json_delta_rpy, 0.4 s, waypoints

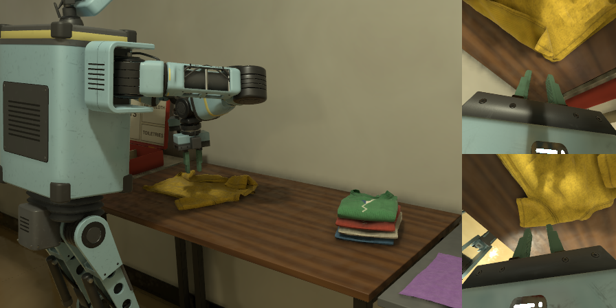R 337 -127 908, 0 0 -100, 92 -38 0, 30. L 546 115 908, 12 -1 -99, -57 82 -8, 30. Base. Camera -857 -1380 1408, 72 65 -26, 66 -75 -5

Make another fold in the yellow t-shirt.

{"right": {"position": {"x": 141.4, "y": 0.5, "z": -30.3}, "rotation": {"roll": 0.1, "pitch": -0.1, "yaw": 16.4}}, "left": {"position": {"x": -14.1, "y": -22.5, "z": -44.8}, "rotation": {"roll": 1.3, "pitch": 3.1, "yaw": -16.9}}, "base": {"forward": 0.0, "left": -0.2, "turn_left": 0.0}}
